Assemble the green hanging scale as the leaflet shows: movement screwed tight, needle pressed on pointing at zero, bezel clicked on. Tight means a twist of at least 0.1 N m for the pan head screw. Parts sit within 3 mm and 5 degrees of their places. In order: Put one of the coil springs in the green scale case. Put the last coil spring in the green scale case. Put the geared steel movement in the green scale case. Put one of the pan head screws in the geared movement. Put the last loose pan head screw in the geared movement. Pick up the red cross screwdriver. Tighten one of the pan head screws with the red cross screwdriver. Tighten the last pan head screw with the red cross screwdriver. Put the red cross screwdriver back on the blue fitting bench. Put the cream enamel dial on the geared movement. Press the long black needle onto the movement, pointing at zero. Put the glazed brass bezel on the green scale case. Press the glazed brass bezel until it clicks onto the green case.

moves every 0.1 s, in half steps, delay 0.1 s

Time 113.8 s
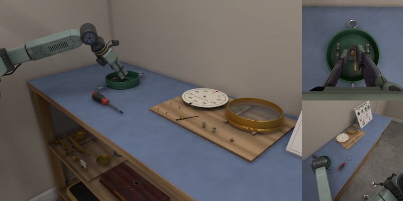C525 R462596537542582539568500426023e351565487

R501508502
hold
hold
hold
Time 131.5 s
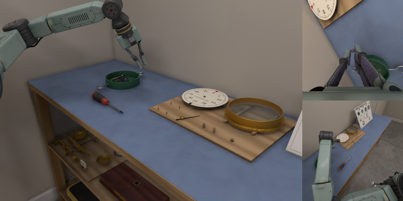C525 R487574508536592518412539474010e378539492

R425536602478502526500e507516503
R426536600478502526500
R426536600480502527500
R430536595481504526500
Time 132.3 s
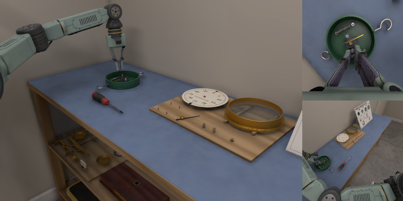C525 R460590545505599490404502473010e388544493

R498524504
R501512502
hold
hold
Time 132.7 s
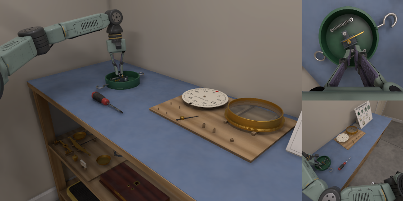C525 R459595546504599490404501472010e389546493

hold
R499506498500502500500
R499514498
R500516500
R500512500
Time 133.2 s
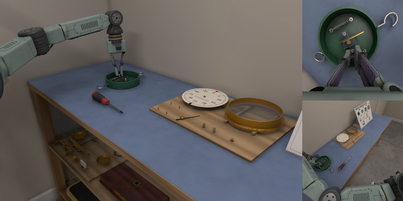C525 R459596545503599490404501473010e388547494

hold
hold
hold
R500500500500500500514
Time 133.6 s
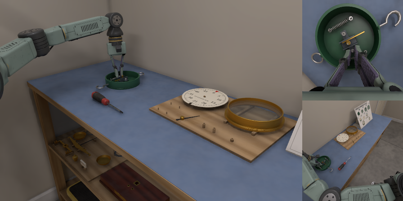C525 R459598545503599490404501473010e388548494

R500500500500500500504
R500496500
R500474500
R501450497500498500527
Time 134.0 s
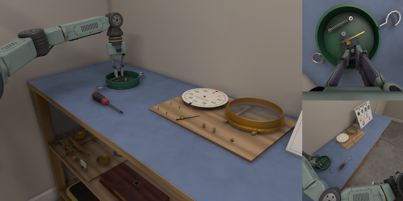C525 R459598545503599490404501473014e388548494

R494434487508494497500
R488438474516486495500
R480460461526476488500
R475484447531470482500
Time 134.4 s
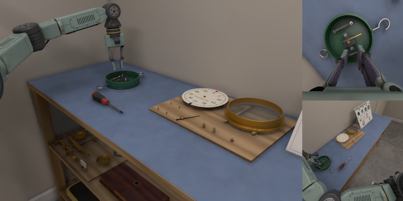C525 R458586543505600496405504469028e383542493

R469502437534466478500
R466504429536462475500e372514470
R467504426534462471500
R472504430524468470500
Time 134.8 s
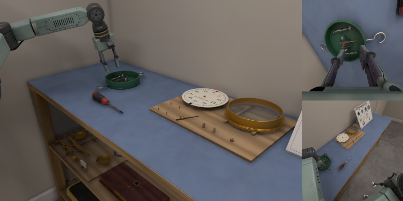C525 R452585531517596523417527451041e357542489

R473506436512476471500
R475506442500482474500
R479508452486488478500
R483508459475494483500
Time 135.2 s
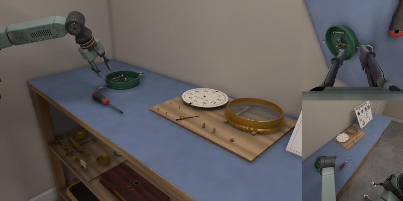C525 R446585517530587538435548441041e340547482

R487510465464502485500
R489510472456508490500
R491510475448510493500
R493510474446512494500
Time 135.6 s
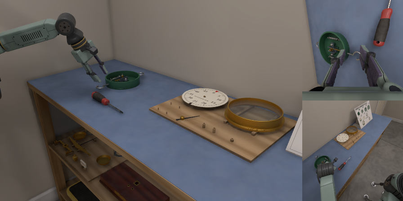C525 R443587510539590518440540431041e334554479

R493510474446514494500
R491508475446514497500
R491508475447514498500
R491508475447514498500
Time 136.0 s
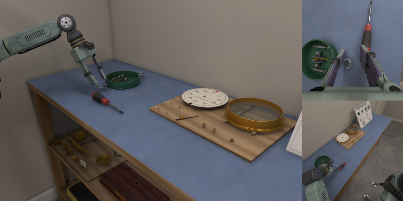C525 R441589504542588480435515426041e337562481

R492508477450514499500
R491506479455512500500
R495506484467510500500
R496504491479506501500
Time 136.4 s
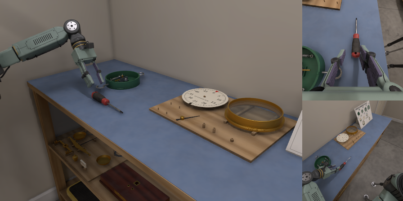C525 R440590500540575447428490431041e343568483

hold
R499500498
R500500500500500500500
hold
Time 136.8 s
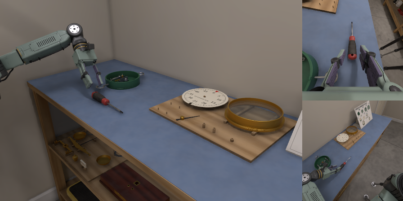C525 R439591498538570439426483435041e345570484

R500500500
R503506493
R507520486
R512534478500498500500
R514546474
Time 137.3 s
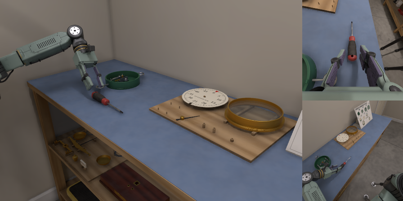C525 R440593496538570439426483434041e345571484

R513544475
R510538482
R505526490
hold
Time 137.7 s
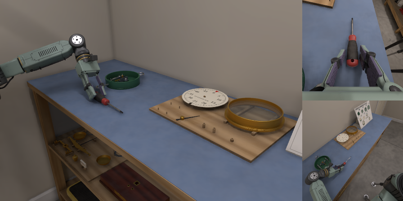C525 R443602492538570439427483434041e344576482

R500502500
hold
R500500500500498500488
hold
R500500500500500500500
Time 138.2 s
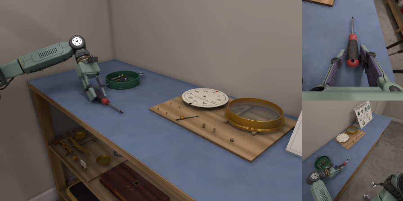C525 R443602492539570440427483433040e344577482

hold
hold
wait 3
R500488500
R501472502
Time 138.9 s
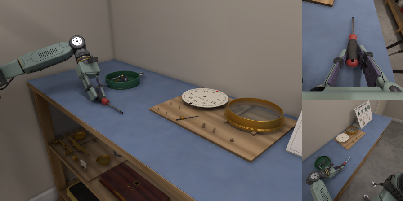C525 R443602492539570440427483434032e344577482

R502450506503502498500
R502434518510506494500
R510432548526514481500
R517438579545522471500
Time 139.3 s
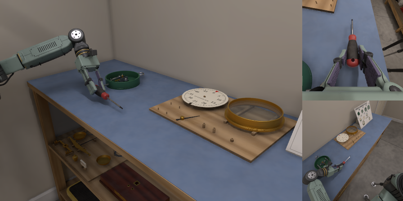C525 R443594493539571441426486434032e345573483

R523442599561530466500
R525436605572536464500
R530428602578542469500
R532422594581544474500
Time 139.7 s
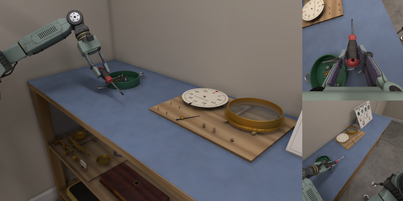C525 R447581512546580463416526453032e350565487

R534418578582544480500
R532416565583544485500
R534418549584544494500
R535426537582544502500
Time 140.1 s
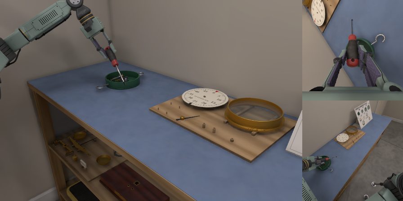C525 R453564528551586495414552504032e354555489

R540436522584544508500
R540448510580542513500
R539466501577538520500
R536484496568534521500
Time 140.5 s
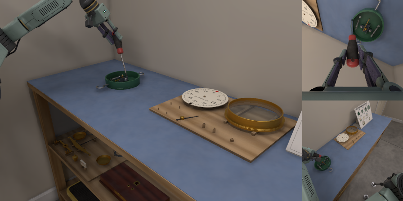C525 R461551533551582528422530555032e356545489

R523510495545520514500
R511526498520510506500
R502524499
hold
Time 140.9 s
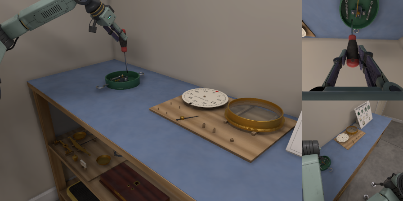C525 R466552533548574547431500572032e355542489

R500500500500500500500
hold
R500502500
R499514498497500507500
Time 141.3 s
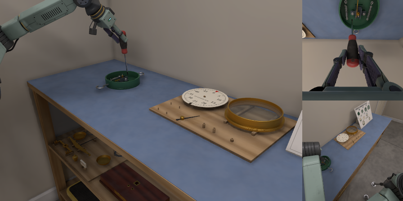C525 R466553533548574547431500572032e355543489

R499524498495500510500
R502522499495500510500
R502516499
hold
